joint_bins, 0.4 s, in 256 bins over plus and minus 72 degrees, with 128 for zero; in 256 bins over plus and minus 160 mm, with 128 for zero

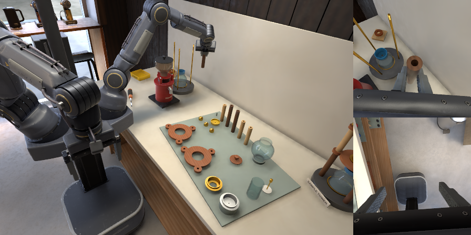R joints -33 38 -14 75 -11 76 25, 511 -57 318, 0 0 -100, 0 -100 0, 110. L joints 54 17 -32 78 -40 48 78, 35 781 326, -50 48 -72, 69 72 0, 19. Torso joints 579. Base. Camera 941 -128 781, -63 50 -60, 60 80 4

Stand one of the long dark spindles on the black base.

128 128 128 128 128 128 128 255 150 129 130 108 149 133 99 1 128 128 128 128
